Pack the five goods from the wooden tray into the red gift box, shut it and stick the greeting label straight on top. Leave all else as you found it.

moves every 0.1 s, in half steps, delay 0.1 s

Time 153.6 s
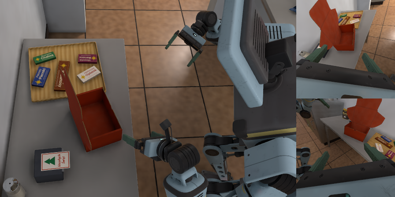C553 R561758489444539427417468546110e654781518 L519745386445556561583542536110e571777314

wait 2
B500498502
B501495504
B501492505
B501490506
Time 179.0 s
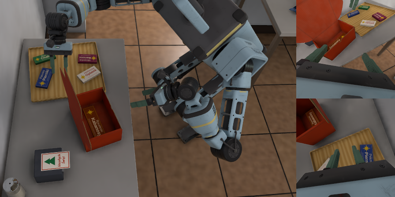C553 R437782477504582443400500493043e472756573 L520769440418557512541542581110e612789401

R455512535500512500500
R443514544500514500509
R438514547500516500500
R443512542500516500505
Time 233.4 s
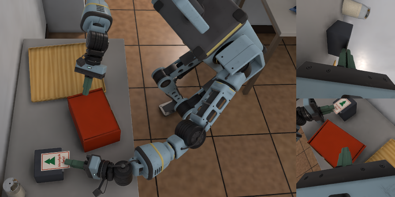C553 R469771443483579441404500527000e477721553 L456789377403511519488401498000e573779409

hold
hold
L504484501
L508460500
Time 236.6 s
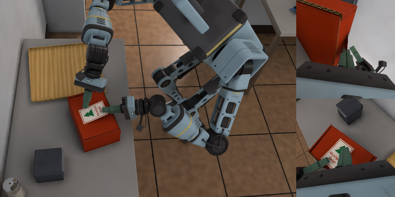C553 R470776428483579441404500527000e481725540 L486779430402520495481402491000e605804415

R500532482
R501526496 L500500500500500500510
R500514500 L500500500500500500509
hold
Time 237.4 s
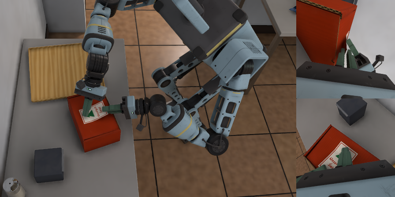C553 R470781425483579441404500528000e483729534 L487778430402520495481402491008e605804415

L548484486e544486479
R500508500 L550478468500500500511
R504496501 L541468444
R511484505 L529462425500500500512e543444444
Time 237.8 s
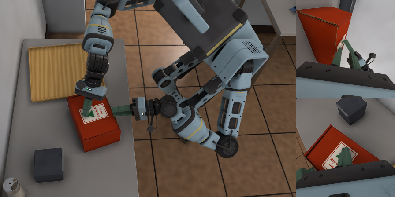C553 R470781425483579441404500528000e483729534 L497774425402520494481402491023e615801411

R528482513 L525456416e544432442
R539492519 L525456416500500500510
R528508513 L524458419
R511520505 L521464427500500498505
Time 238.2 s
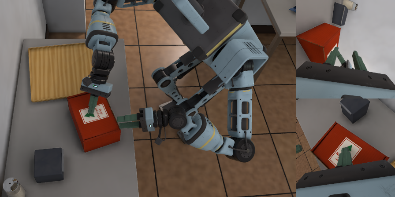C553 R476779428483579441404500527000e482726536 L503765407402519494481402491045e624788399

R502520500 L515470442e530444474
R500512500 L511478459
L507490479
R500506500 L502500492
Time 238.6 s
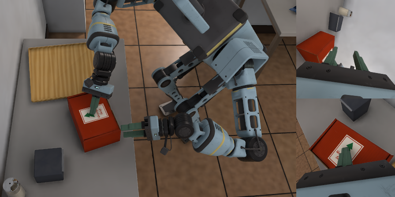C553 R477782428483579441404500527000e482727537 L506759396402520494481402491050e631776394

R507496504
R517484508
R532480513
R541490518
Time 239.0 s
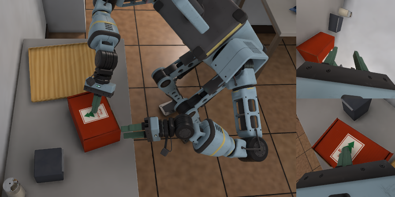C553 R480780429483579441404500528000e482726537 L506759395402520494481402491050e632776394

R528510513
R511522505
R502520500
R500512500
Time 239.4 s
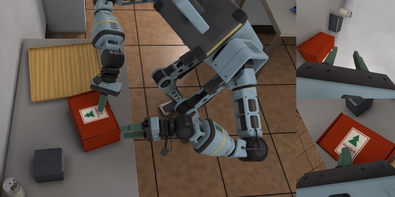C553 R485782431483579441404500527000e482724539 L506759395402520494480402491050e632776394

hold
hold
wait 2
R500488502e502488502
R497466505500500500510e502472509
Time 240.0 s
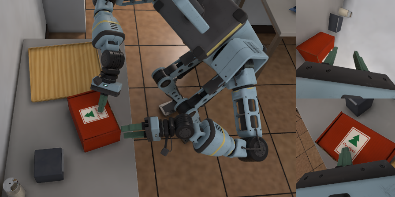C553 R485782431483579441404500527000e481725539 L506759395402520494481402491050e632776394

R490442516500500500500e497468522
R482434533500500500523e490466537
R472438551
R465446564500500500519
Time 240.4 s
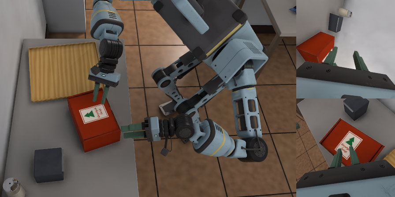C553 R482770436483579441404500528027e481719544 L506759395402520494481402491050e631776393

R463456565
R466458560500500500509
R475468548
R482478533
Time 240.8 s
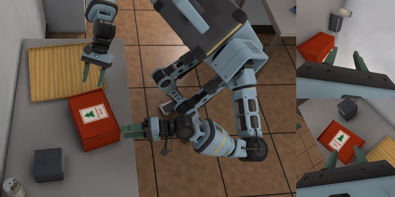C553 R474760450483578441404500528050e477714558 L506759395402520494481402491050e632776394

R490490516
hold
hold
hold
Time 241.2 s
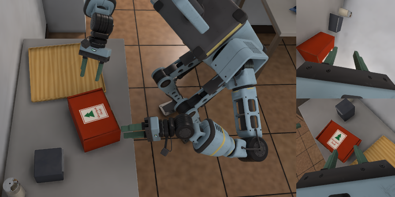C553 R472758453483579441404500528050e476714563 L506759395402520494481402491050e632776394

hold
hold
hold
hold
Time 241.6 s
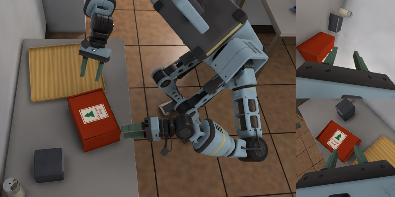C553 R472758453483579441404500528050e476714563 L506759395402520494481402491050e631776394

hold
hold
hold
hold
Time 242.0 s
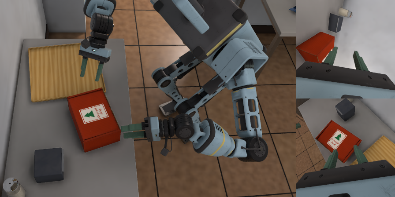C553 R472758453483579441404500528050e476714563 L506759395402520494481402491050e631776394

done
